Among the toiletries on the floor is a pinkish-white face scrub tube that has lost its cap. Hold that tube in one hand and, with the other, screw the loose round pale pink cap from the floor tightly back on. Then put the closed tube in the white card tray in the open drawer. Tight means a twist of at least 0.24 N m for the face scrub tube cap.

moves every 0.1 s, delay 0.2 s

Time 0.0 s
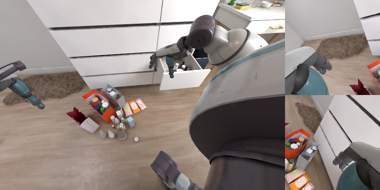C555 R528595362500600500421500562119t521486652i530630654m506630655e651576308 L375593311500600500579499438119t522514652i530370654m506370654e378581188

hold
R499506504t500503501i500497501m500496500 L504506499500502500500t500497501i500503501m500504500
R498516509500501500500t500507501i500493501m500493500 L509514498500506500500t500493501i500507501m500507500
R494530515500503500500t500510501i500490501m500490500 L518527496500511500500t500490501i500510501m500510500
R488541519500504500500t500510500i500490500m500490500 L528537494500514500500t500490500i500510500m500510500
R481547518500505500500t500505500i500497500m500495500 L535542492500514500500t500490500i500509500m500511500e509519478
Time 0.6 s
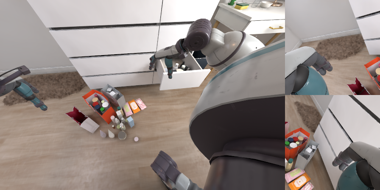C555 R527602365500600500423500563108t521494653i530621655m506623654e651576309 L379598310500600500573500432108t522506653i530378655m506377654e379585185

R474547513501505500500t500505500i500496500m500495500 L537542492500513500500t500490500i500510500m500511500e509518479
R467543505501505501500t500504501i500498500m500499500 L537541491500512499500t500494500i500510500m500510500e510519481
R461540498501505501500t500512501i500493501m500496500 L538541491500511499500t500495500i500503500m500505500e512520483
R460533493501505501500t500501500i500500499m500498500 L536537492500509499500t500495500i500503500m500503500e512518485
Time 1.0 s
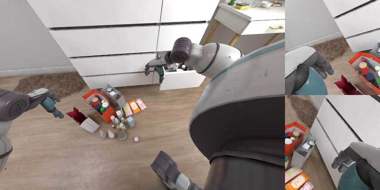C555 R517621371501600499427501569094t522501653i530615655m506616654e645576319 L395616306500600499558500419083t522494653i530391655m506391654e384593177

R463525490501504501500t500502500i500499500 L531531493501507500500t500492500i500504500m500502500e510515488
R466520488500503501500t500495499i500502499e474493535 L528528493501506500500t500499500i500500499
R469516487500503501500e474495531 L526526494500506499500t500501500i500499500m499500500
R471513487 L525524495500506499500t500501500i500499500m499500500
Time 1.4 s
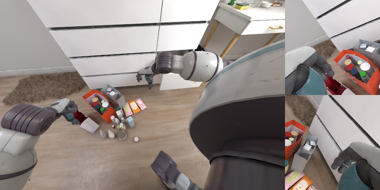C555 R499634366501600500432501573090t521504654i530614655m506614654e634575334 L410632303500600500548500412074t522489653i530394654m506394654e388600171

R472512487500502501500 L523522495500505500500m501500500
R471512486500502501500e472545498 L524524495500505500500m501500500
R466512483500503501500e466556492 L527527494500505499500
R462513479500503501500 L532531493500506499500
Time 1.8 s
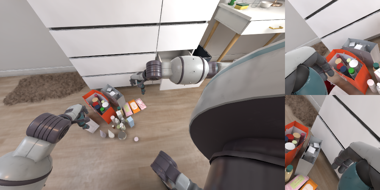C555 R489639361500600500434500575092t521502653i530614654m506614654e622584340 L419640301500600500541500409075t522490653i530394655m506394654e392604169

R458513476500503500500 L535534493500507500500
R455514472500502500500 L538538492500507500500e516517493
R453513471500502500500 L539540492500507500500e516516493
R453512470500503501500 L539540492500507500500e517517494
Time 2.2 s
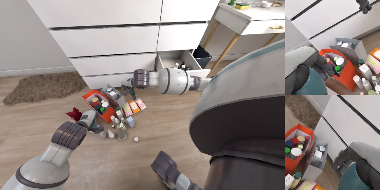C555 R472645351500600500438501578092t521502653i530614654m506614654e603608335 L434655298500600499533499405075t522490653i530394655m506394654e398612166

R454512469500503501500 L540540492500507500500e519518495
R455512468500503500500 L540540493500507499500e519518495
R455512468500503500500 L538540493501507499500e519517496
R455513467500503500500 L537541493501507500500e519517497
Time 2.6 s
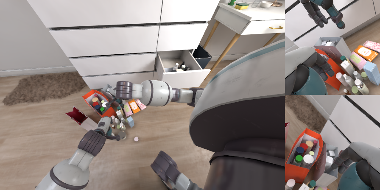C555 R452650338500600500441501581092t521502653i530614654m506614654e579625328 L451672295500600499523499403075t522490653i530394655m506394654e406619165

R456513467501502500500 L537542494500508500500e520516499
R456513467501502501500 L537542495500508500500e521516501
R457515467500503501500 L536543496500507500500e520515502
R458517466500503500500 L535545497500507499500e520515504
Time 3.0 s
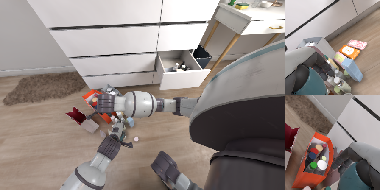C555 R433656324500600500444500583092t521502653i530614654m506614654e557634319 L466690292500600499512499401075t522490653i530394655m506394654e415626165

R460520467500503500500 L532546499501508499500e518513506
R462524467500503501500 L530547500501509500500e517512509
R468527471500503501500 L522544502500509500500e513509512
R475527477500503501500 L515539505500508500500e510507514
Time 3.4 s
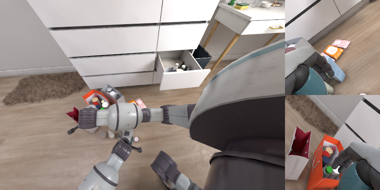C555 R414666308501600500449500586092t521502653i530614654m506614654e539640308 L482712292499600500498500400075t522490653i530394655m506394654e423632168

R484523485 L507530506500506499500e505503513
R492518491500502501500 L503521506501504499500e502501510
R497510496 L500511504
L500504501500501500500
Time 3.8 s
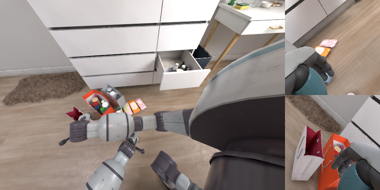C555 R408674302500600500452500588092t521502653i530614654m506614654e533642300 L485723294500600500490500400075t522490653i530394655m506394654e425634173

hold
hold
L501510501t500499500i500501500m500501500
L502523502t500496500i500504500m500505500
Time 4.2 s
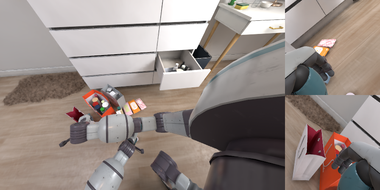C555 R408675302500600500452500588092t521502653i530614654m506614654e533642300 L485724294500600500489500401075t522490653i530394655m506394654e425634174

L504535502t500492500i500508500m500508500
L503541502t500490500i500510500m500510500
L503540502t499496500i500505500m500505500e517509509
L502535500t499497500i500504500m500504500e514507509
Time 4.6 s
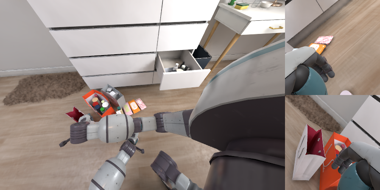C555 R408675302500600500452500588092t521502653i530614654m506614654e533642300 L486739295500600499490499401057t522481653i530403655m506403655e432637176

L501527500t500501500i500501500m499500500
R500500500 L500520500t500494499i500505499m500503499
L500513501t500499500i500501500m500501500
L500508500t500498500i500502500
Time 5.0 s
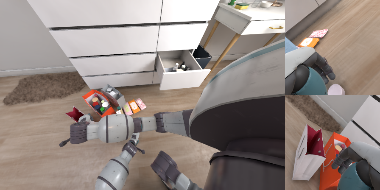C555 R408675302500600500452500588092t521502653i530614654m506614654e533642300 L486749295500600500490500401053t521480653i530406654m506405654e437640179

L500504499t500501500i500499500
hold
hold
hold
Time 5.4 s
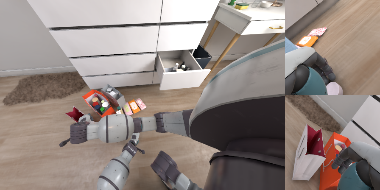C555 R408675302500600500452500588092t521502653i530614654m506614654e533642300 L487751295500600500490500401052t521479653i530406654m506406654e438640180

Rt500504500i500495500m500497500 Lt500497500i500503500m500503500
Rt500506500i500494500m500495500 L499500500t500495500i500504500m500505500
Rt500506500i500494500m500495500 Li500504500m500505500
Rt500505500i500494500m500495500 Lt500496500i500504500m500505500
Rt500505500m500495500 Lt500497500i500504500m500505500
Rt500503500m500499500 Lt500497500i500504500m500505500
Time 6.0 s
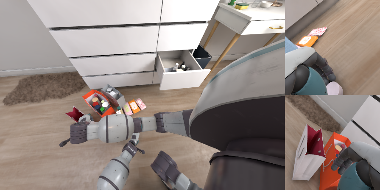C555 R408675302500600500452500588079t522508653i530607654m506608654e533642300 L486751295500600500490500401042t521474653i530411654m506412654e438640180

Rt500510500i500493500m500497500 Lt500497500i500504500m500505500
Rt500501500i500499500m500499500 Lt500496500i500504500m500505500
Ri500501500m500498500 Lt500501500i500499500m500501500
Lt500492499i500503499m500502499
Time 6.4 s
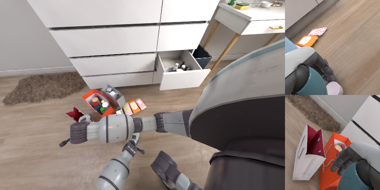C555 R408675302500600500452500588068t522515653i530601654m506605655e533642300 L486751295500600500490500401036t522472653i529415654m506417655e438640180

Lt501482496i500509498m500505498
Rt500499500 Lt502476494i500514497m500507497
Lm500508497
Lt502478494i500515496m500509497
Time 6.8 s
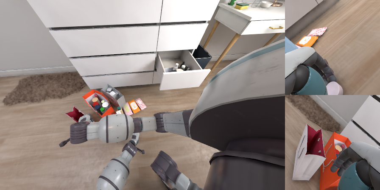C555 R408675302500600500452500588071t521512653i530603654m506604655e533642300 L486751295500600500490500401033t521469653i530416654m506417655e438640180

L500498500
L500495500
L500487499
L500478498
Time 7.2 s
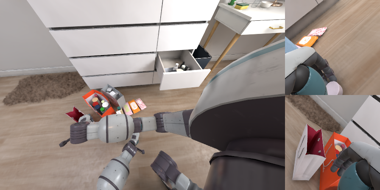C555 R408675302500600500452500588071t521512653i530604654m506604655e533642300 L486751295500600500490500401031t522469653i530416654m505418654e438640179

L498467494e481491488
L495456489501500499500e474487481
R500506500 L491451483502499497500e471484472
R499515501 L489451477502498494500
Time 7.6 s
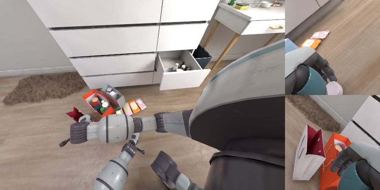C555 R408675302500600500452500588071t521512653i530604654m506604655e533642300 L486740293500600500490500401031t522469653i530416654m505418654e431637174

R498526501 L486455471503498492500
R497535501 L483459467504497490500
R497540501500501500500e502502495 L480463463505496488500
R497541502e500501496 L478466460507496486500
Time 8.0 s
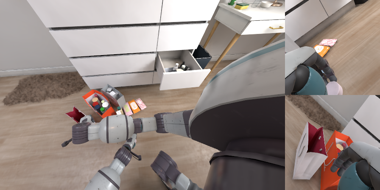C555 R407683303500600500452500588071t521512653i530604654m506604655e534643298 L481720283509600505493505400031t522469653i530416654m505418654e420629156

R497540502e500502494 L477470459508496484500
R497540501e499502493 L476473460508495483500
R497541502500501501500e497502493 L475477462508495483500
R497541502e496502493 L476480464508495483500
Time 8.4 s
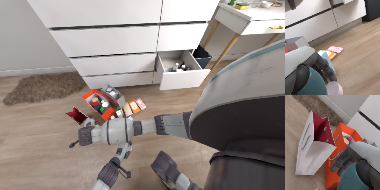C555 R406700303501600500453500588071t521512653i530604654m506604655e533643295 L473705267528595516501516401031t522469653i530416654m505418654e412614133

R498541501e495502492 L476482467508495483500
R498540501e493501492 L477484470508494482500
R499540501e492501492 L478486474508494482500
R500541501e491501492 L479487477508495483500
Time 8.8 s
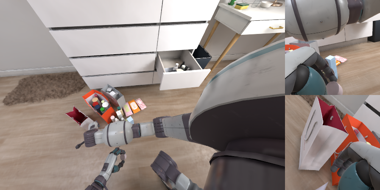C555 R405718304500600500454500589071t521512653i530604654m506604655e531644292 L464696253547583529514526404031t522469653i530416654m505418654e407600118

R500539500e490500492 L479487480509495483500
R500534500e490500493 L479487483509495483500
R500527500e491500494 L482488487508495484500
R500521500e492500495 L485490492506496486500
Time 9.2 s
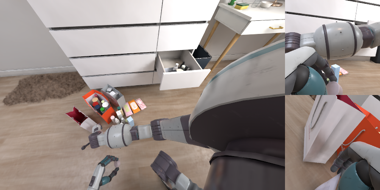C555 R405735304500600500454500589071t521512653i530604654m506604655e527644289 L456689244563565543528532410031t521469653i530416654m505418654e405592113

R500515500e494500496 L488492495505497488500
R501510500e496500498 L491494498504497492500
R500505499500501500500e498500499 L495497499503498495500
R500502500
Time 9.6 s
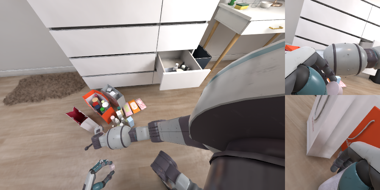C555 R405743304500600500454500589071t521512653i530604654m506604655e524644287 L450684241571549551540533414031t521469653i530416654m505418654e404591113

hold
hold
hold
Rt500504500i500496500m500496500
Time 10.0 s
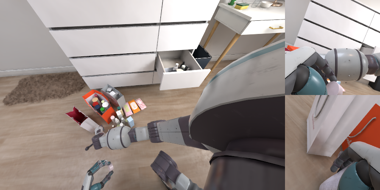C555 R405744304500600500455500589071t521512653i530604654m506604655e524644287 L450683241571546553542534416031t521469653i530416654m505418654e404592113

Rt500505500i500495500m500495500
Rt500505500i500495500m500495500
Rt500504500i500495500m500495500
Rt500504500i500495500m500495500
Rt500504500i500495500m500495500
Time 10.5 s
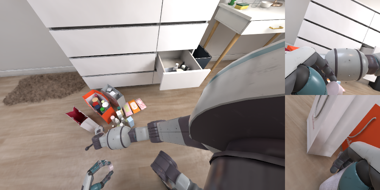C555 R405744304500600500455500589062t522517653i530598654m506599655e524644287 L450683241571546553542534416031t521469653i530416654m505418654e404592113

Rt500504500i500495500m500495500
Rt500504500i500496500m500495500
Rt500504500i500496500m500495500
Rt500504500i500496500m500495500
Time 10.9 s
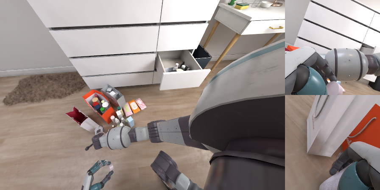C555 R405744304500600500455500589049t522522653i530591654m506592655e524644287 L450683241571546553542534415031t521469653i530416654m505418654e404592113

Rt500504500i500496500m500495500
Rt500499500i500496500m500495500 Li498516496m501509498
Rt500503500i500499500m500499500
Rt500513498i500494499m500497499
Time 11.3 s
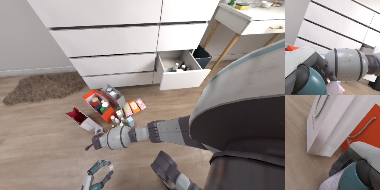C555 R405744304500600500455500589042t522524653i530588654m506587655e524644287 L450683241571546553542534416031t521469653i530416654m505418654e404592113

Rt501523495i500490497m500495497
Rt501524495i500487497m500493497
Rt502523495i500485497m500490497
hold
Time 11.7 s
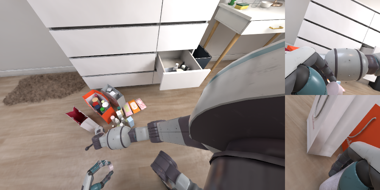C555 R405744304500600500455500589039t522528653i530586654m506587654e524644287 L450683241571546553542534415031t521469653i529416654m505418655e404592113

R500498500
R500494500500499501500m501490497 L500499500500500499500
R500487499499499502500 L499498500501499498500
R501478499498499503500 L497497500501499497500
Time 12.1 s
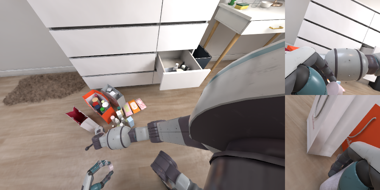C555 R405743304499600500454500589038t522528653i531585655m505587655e524644287 L450683241572545553542533416031t521469653i529416654m505418655e404591113

R501466500497498505500 L495496501502499496500
R503454501496497507500e530500518 L494494501503498494500
R506447502495496509500e536499523 L494493502504498493500
R508445503494495511500e539497524 L493494502503498493500
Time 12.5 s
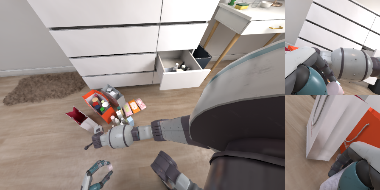C555 R405732304494600497452500588038t522528653i531585655m505587655e534645292 L448681242573541555545533417031t521469653i529416654m505418655e404592113

R511447504492495513500e543495524 L493494504503497493500
R514449506491494514500e546492526 L494492505504497492500
R518452507491494515500e548489527 L495492506504498492500
R520457507491493516500e549486527 L494493507504498493500
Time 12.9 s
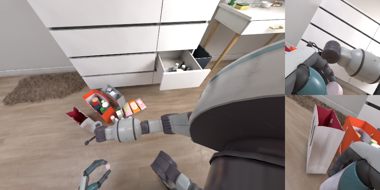C555 R408709304478597486446499584038t522528653i531585655m505587655e552643302 L445678243574530560551532420031t521469653i529416654m505418655e405594114

R522462507491493516500e549483525 L495492508504497493500
R524467506490493516500e548481524 L495491509503497493500
R526470505490494516500e547479522 L495491510503498493500
R527471504490494516500 L495491511504498492500
